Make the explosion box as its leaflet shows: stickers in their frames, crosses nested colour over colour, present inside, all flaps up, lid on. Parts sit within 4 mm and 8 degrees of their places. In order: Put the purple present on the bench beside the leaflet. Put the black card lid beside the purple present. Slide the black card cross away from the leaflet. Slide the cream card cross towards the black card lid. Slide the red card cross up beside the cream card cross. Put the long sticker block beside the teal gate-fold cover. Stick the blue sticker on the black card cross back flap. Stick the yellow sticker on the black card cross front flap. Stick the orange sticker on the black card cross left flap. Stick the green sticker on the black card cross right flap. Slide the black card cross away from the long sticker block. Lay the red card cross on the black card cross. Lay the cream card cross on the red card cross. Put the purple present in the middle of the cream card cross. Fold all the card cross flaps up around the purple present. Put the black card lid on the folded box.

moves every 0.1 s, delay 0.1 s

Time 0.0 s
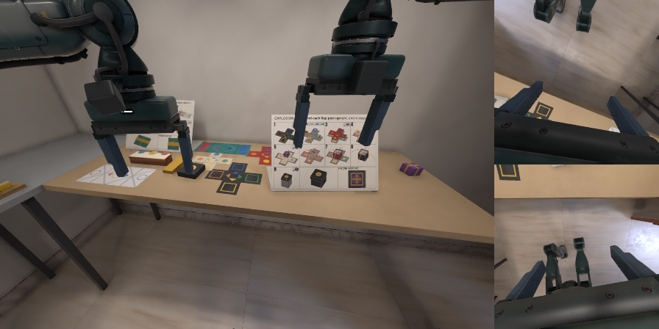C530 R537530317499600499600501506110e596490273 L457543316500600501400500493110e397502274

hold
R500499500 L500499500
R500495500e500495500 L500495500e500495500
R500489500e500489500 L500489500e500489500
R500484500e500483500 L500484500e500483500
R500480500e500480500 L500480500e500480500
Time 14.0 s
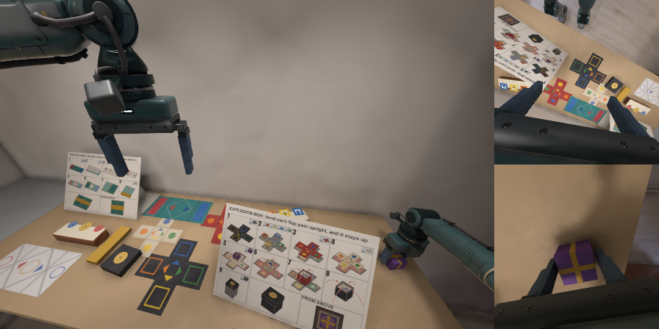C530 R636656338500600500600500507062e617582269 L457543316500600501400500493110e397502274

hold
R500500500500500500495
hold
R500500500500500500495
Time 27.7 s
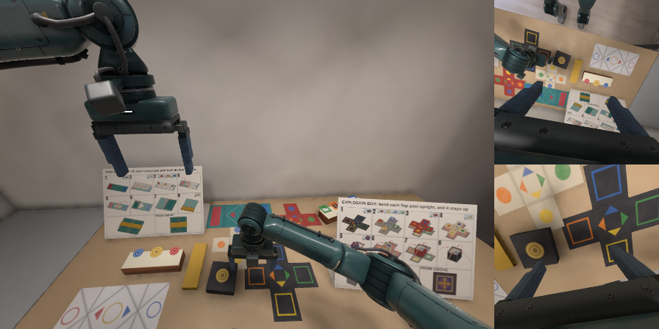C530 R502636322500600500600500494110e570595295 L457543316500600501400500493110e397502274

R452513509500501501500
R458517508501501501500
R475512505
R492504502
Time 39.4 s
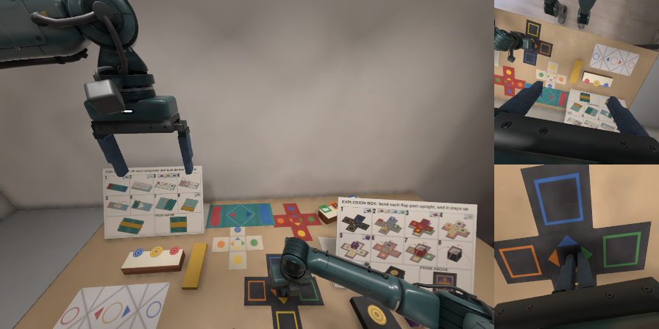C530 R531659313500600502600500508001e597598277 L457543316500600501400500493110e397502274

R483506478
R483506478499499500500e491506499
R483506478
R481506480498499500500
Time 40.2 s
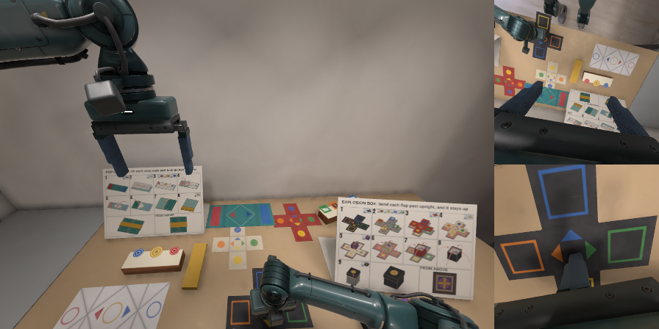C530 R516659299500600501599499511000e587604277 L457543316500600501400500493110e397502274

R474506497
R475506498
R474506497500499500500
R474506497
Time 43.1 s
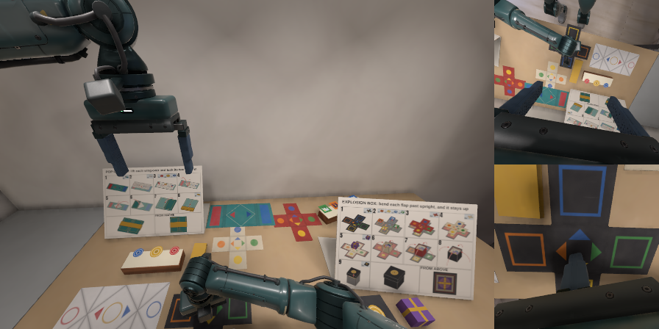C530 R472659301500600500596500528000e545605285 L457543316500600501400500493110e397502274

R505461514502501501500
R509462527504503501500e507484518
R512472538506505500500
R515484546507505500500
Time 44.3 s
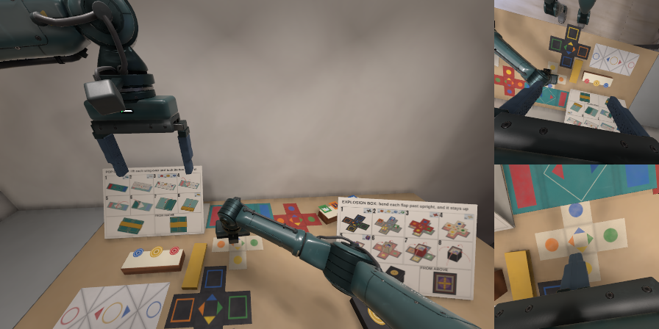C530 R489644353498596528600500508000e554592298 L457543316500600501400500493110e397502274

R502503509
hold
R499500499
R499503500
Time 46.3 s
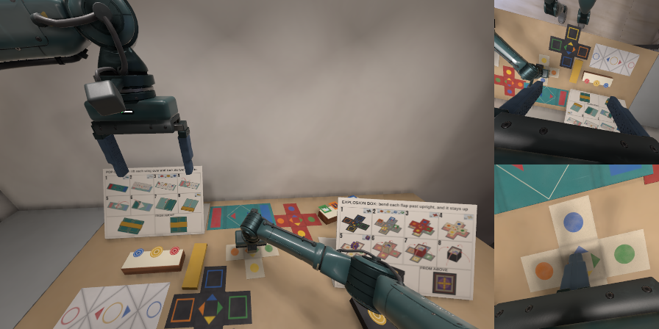C530 R505659353496596528600502508000e565597294 L457543316500600501400500493110e397502274

R528506493498500499500
R529507493497500499500
R529507492
R528507491497500498500
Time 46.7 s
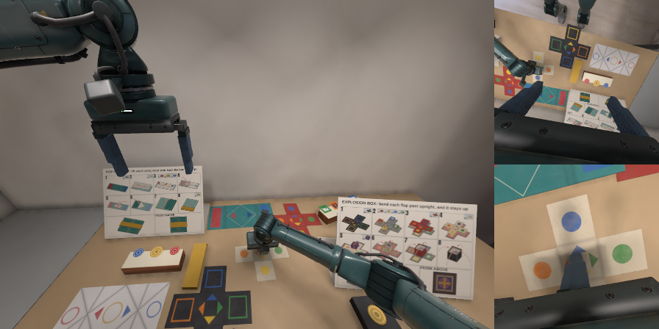C530 R515659350497597526600501508000e575597292 L457543316500600501400500493110e397502274

R525507487496500498500
R523507482496500499500
R520507477495499499500
R517508475495499498500
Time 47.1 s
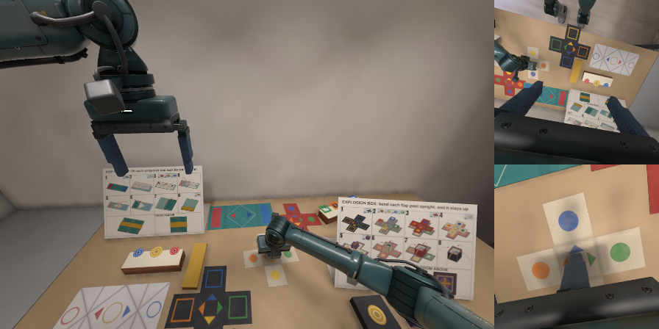C530 R524659345497597523600501509000e583597288 L457543316500600501400500493110e397502274

R514508474494500498500
R515508473494500498500
R515508473494499499500
R515508473494500499500
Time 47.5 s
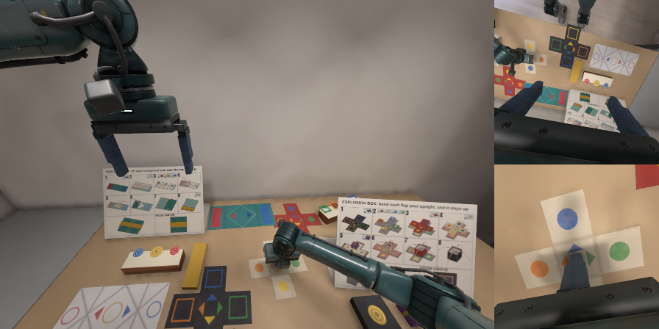C530 R529659336498598517600501510000e590597284 L457543316500600501400500493110e397502274

R515509473494500498500e514498491
R515509472493499498500
R515509472494499499500
R515509472494500499500
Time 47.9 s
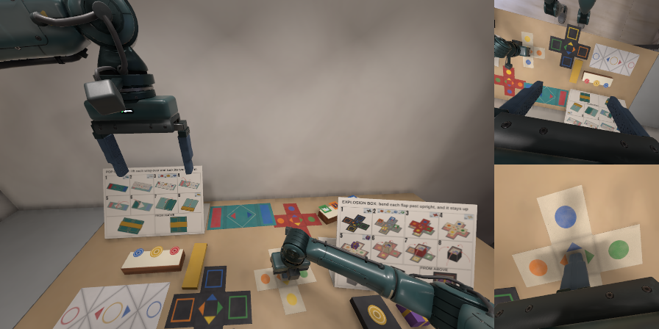C530 R534659326498599511599501510000e597596280 L457543316500600501400500493110e397502274

R515509472494500498500
R515509472
R515509472496499499500
R515509471496499499500
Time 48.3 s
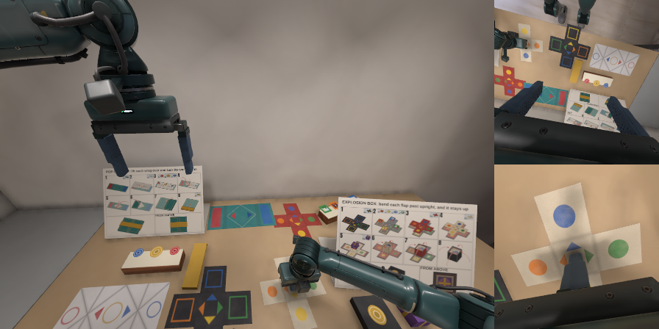C530 R539659316498600506599501511000e603595275 L457543316500600501400500493110e397502274

R514509472
R514509472497500499500
R515509472496500498500
R515510471496499498500
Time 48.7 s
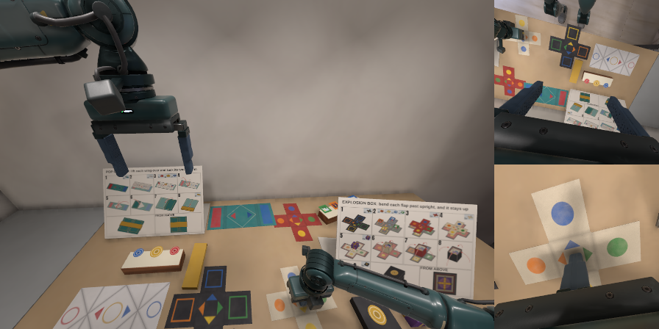C530 R544659307498600504599501511000e609593269 L457543316500600501400500493110e397502274

R515509471496499499500
R515510472
R511510480497500499500
R506509489
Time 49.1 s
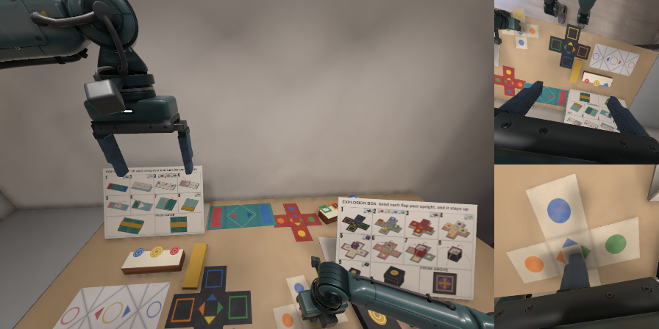C530 R549659298499600502599501512000e614590264 L457543316500600501400500493110e397502274

hold
hold
R507509490498506499500
R510509487498511499500
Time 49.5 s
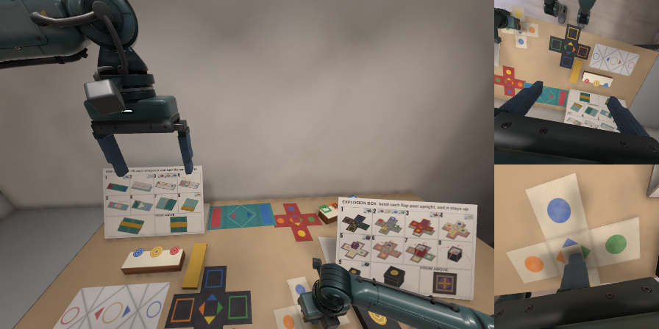C530 R549659297499600502599501511000e615590263 L457543316500600501400500493110e397502274

R511509487498513499500
R512510487498513499500
R509510490498509499500
hold
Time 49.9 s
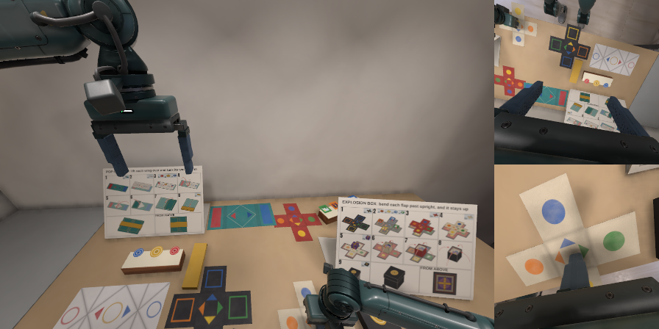C530 R552659294498600501600502493000e618589259 L457543316500600501400500493110e397502274

hold
R503507496499500499500 L505519513503500500460
R502504497 L509539525506500500460
R500501498500500500500 L510546529507500501460e505513516
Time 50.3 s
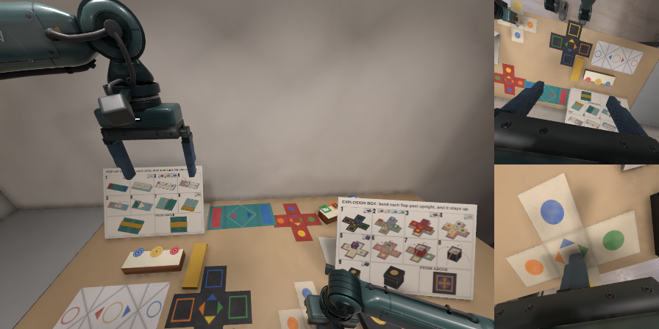C530 R552659294498600502600502491000e618588259 L458548320500600504400500493102e397503275

R498497501 L510545528507500500460e507511515
R496484511502502499500 L510545527508500500460
R494471524505505498500e495497516 L509545528508500500460
R491475537508507497500 L509545529507500500460
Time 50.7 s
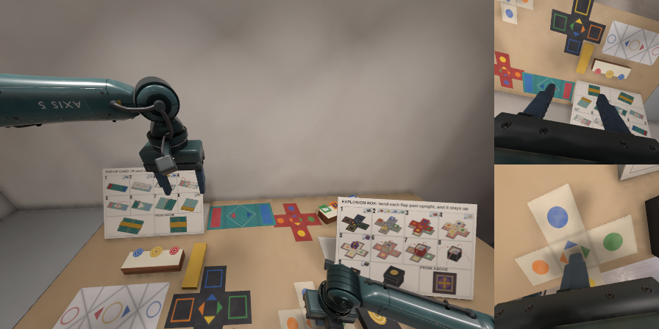C530 R551654297499600504599501489000e617588260 L462568332499599514400500493066e400509283

R489485547509509495500 L509545529507500500460
R488490552510510495500 L509545528508500500460
R488490553511510496500 L510545528508500500460
R488489553512510497500 L510545529508500500465e517518517
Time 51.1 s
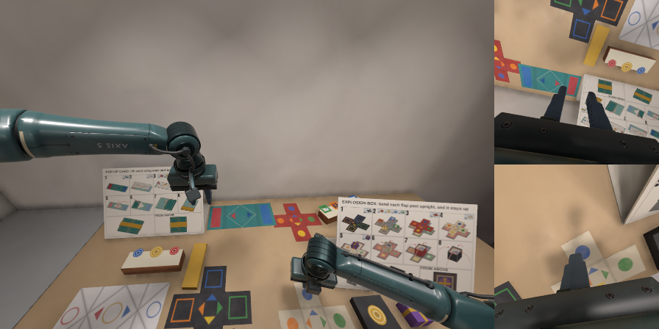C530 R546647317507598517597497475000e609592270 L466588344498597525400500493030e405517291

R488489553512510497500 L509545529508500500500
R491491552511509497500 L509545528508500500500
R495493553511509497500e476498523 L509545528508500500500
R502496553511509497500e479495521 L510545529508500500500
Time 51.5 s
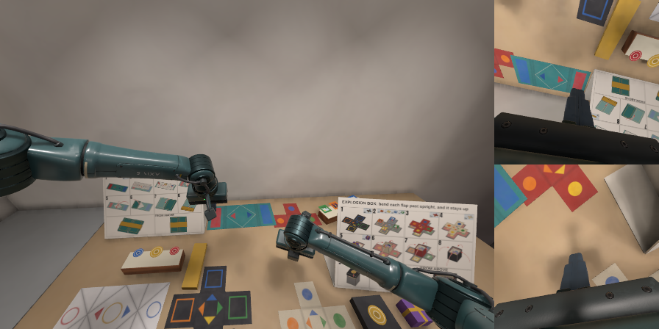C530 R542643341515594531592498461000e597595281 L470608357498594535400500493000e413527298

R509500553509509497500 L510545529508500500500
R516504551507508497500 L509545528508500500500
R521506549507507496500 L509545528508500500500
R524507548507507496500 L509544529508500500500
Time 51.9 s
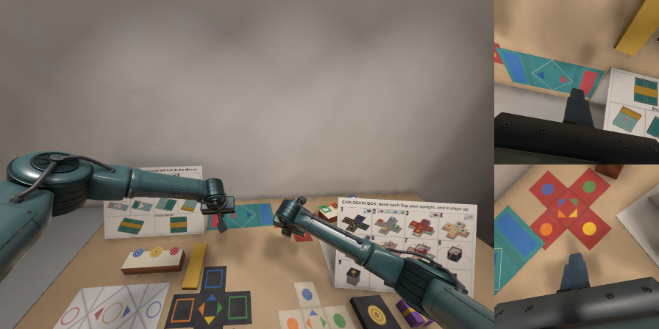C530 R547644364525588540586499448000e588593289 L474628369497589545400500494000e423541304

R524507548506507497500 L509544529508500500500
R524507548506507497500 L509545529508500500500
R522506545506506497500 L508542527507500500500
R514504527504503498500 L505525516505500500500
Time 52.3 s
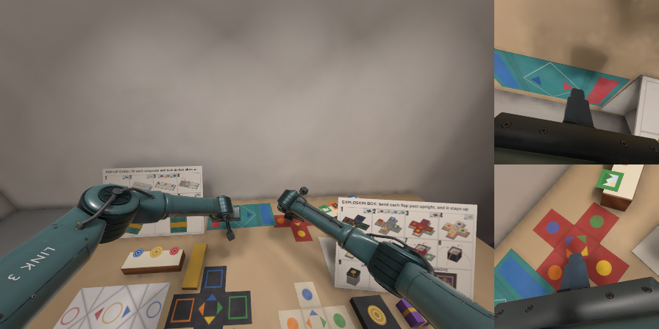C530 R557647384534583543579499439000e578590296 L478648381497584555400500494000e436558305

R505501508 L502507506
R502500501
L500500500
hold
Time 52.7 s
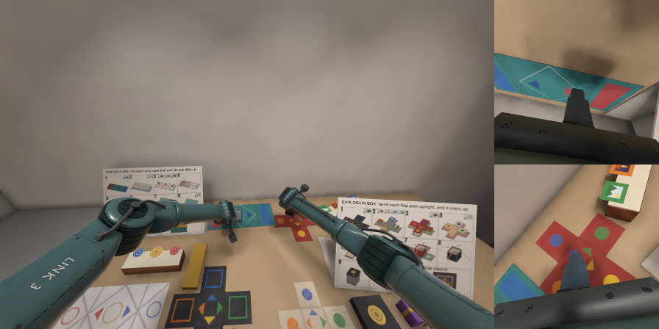C530 R559648389536582545578500438000e573588299 L479652384497582557400501494000e442565304

hold
hold
R504518502 L499510500
R507534504 L499520501
R504530503 L500520501
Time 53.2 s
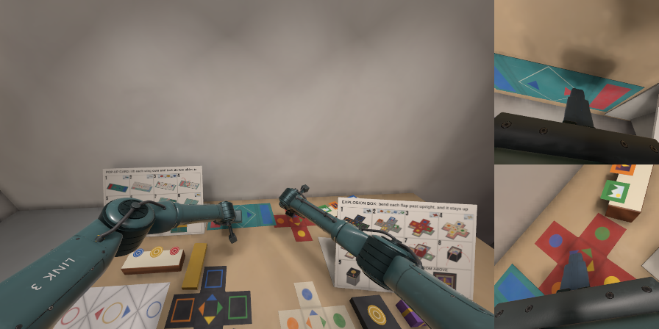C530 R560651390536582545578500438000e572588299 L479653384497582557400500494000e442567304

R500516500 L500513500e506516496
R494507496501502500500 L500510499e503512496
R489504493500504500500 Le503508498
R485504491499505501500
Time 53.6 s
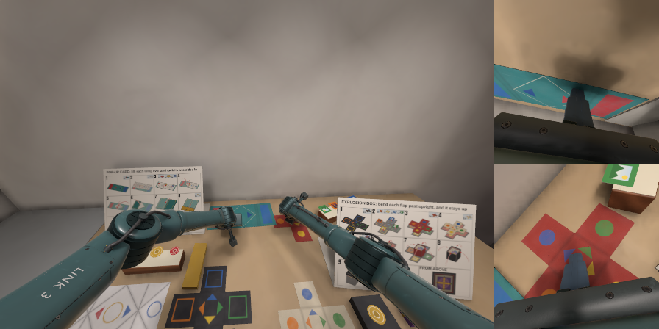C530 R560659390536581545577501437000e566590300 L479657385497581558400500494000e444572303

R484504491499505501500e495501501
R485504491499505500500
R485504490499505500500
R484504490499505500500
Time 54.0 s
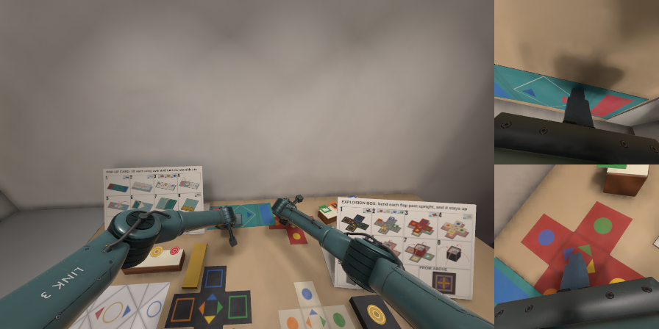C530 R554659386540582542572501431000e564590300 L479657385497581558400500494000e444572303

R485504490499505501500
R485504491499505501500
R486504492499505501500
R491504495
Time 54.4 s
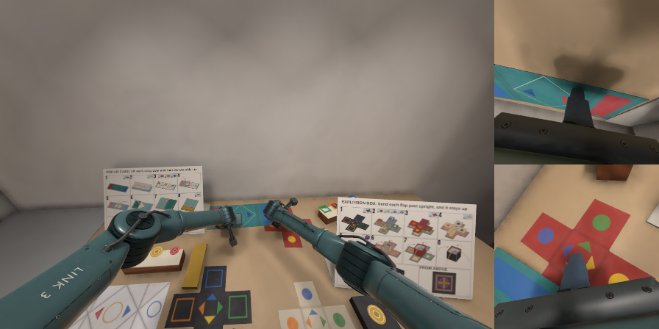C530 R548659381543581539567501426000e561592299 L479657385497581558400500494000e444572303

hold
R500504500
hold
R499504499
R495504495 L500508498
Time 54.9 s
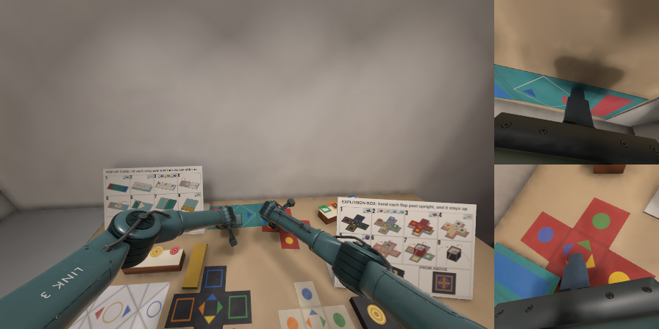C530 R545659380543582538565501424000e559592299 L479657385497581558400500494000e444572303

R491505490 L500506498
R491505483498500501500 L500505498
R493506477497499502500
R497506475496498503500
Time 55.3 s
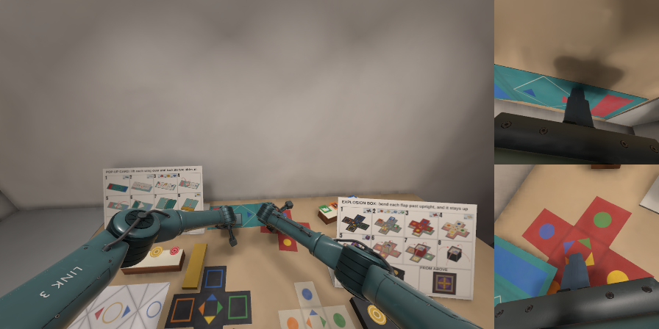C530 R542659376543582538565501424000e561594297 L479657385497581558400500494000e444571303

R499506474496498503500
R501506473496499503500
R501507473495499503500e520506489
R501507473495498503500
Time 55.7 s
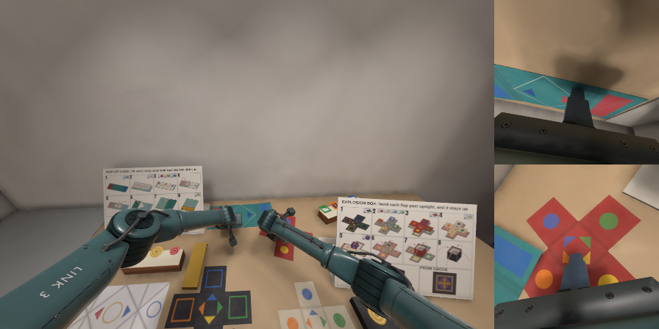C530 R541658365539584537567501426000e570599292 L479657385497581558400501494000e444571303

R500507473495498503500
R500507473495498503500
R501507475495499503500
R501506483
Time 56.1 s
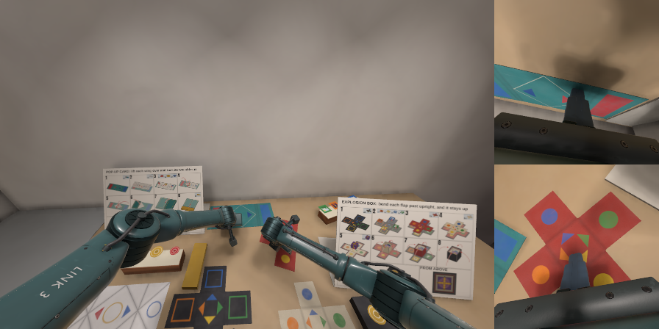C530 R540659355534588534570501428000e577601287 L479657385497581558400501494000e444571303

hold
hold
hold
R495506493498498500500 L499501499
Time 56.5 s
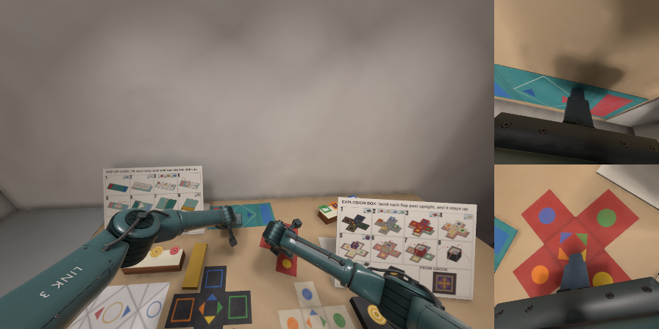C530 R540658351533588533570502428000e579602285 L479657385497581558400501494000e444571303

R489505488497497501500 L499494499499499500500
R484505486497496502500 L498476492499498499500
R483505486496494502500 L495460484499496497540
R482505485495490502500 L487462483497491494540
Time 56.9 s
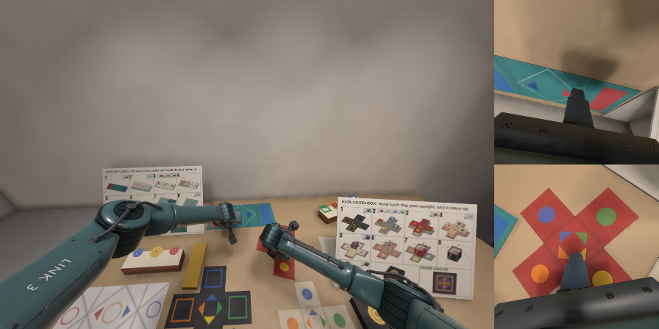C530 R535658347530590533573501432000e578603284 L478650382497582557400502492000e440567304

R482505486494487503500 L481472486496486491540
R481505485494485503500e504499499 L479481489496484490540
R482506484494484503500e505498499 L479485491496484490540
R487506484493484503500 L479485492496484491540
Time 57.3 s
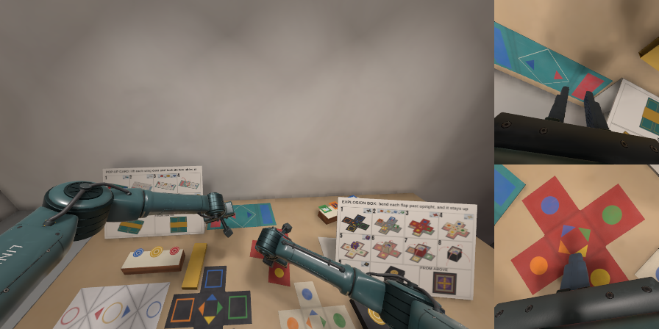C530 R528658341520593532585499447000e579603284 L471638376497585553405514472032e425555304

R491506482493483503500 L479486492496484491540
R496506479492483503500 L479486492496484491540
R499506478492483502500 L479486492496484491540
R501507478492484502500 L479486491496484491540
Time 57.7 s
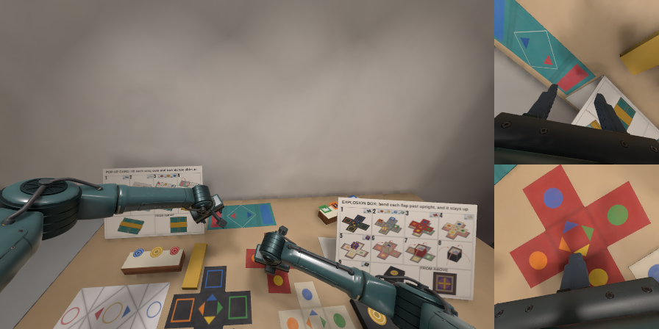C530 R524659334509596527595500470000e583602282 L461632372497588547418525448068e415551301

R501506480493485502500 L479486492496484492538
R502503486495490501500 L479486492496483492500
R501496493 L479487491496483492500
R499481494497496499500 L479486492496483493500
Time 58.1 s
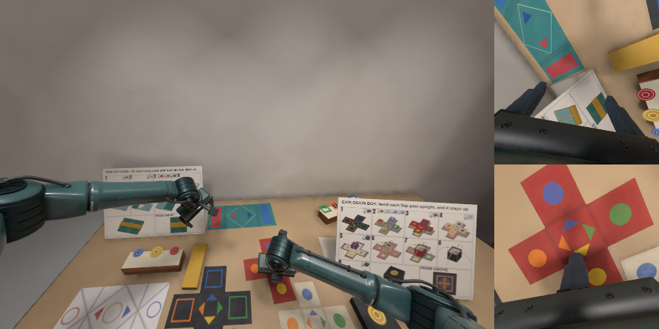C530 R524659327502598521599501487000e588601280 L452626368497591541438531428104e405548297

R496467491497493499500 L479486492496483493500
R493471485496489498500e501490511 L479486491496483493500
R490481481494486498500 L478486491496483494500
R488486479493485498500 L479486492496483494500
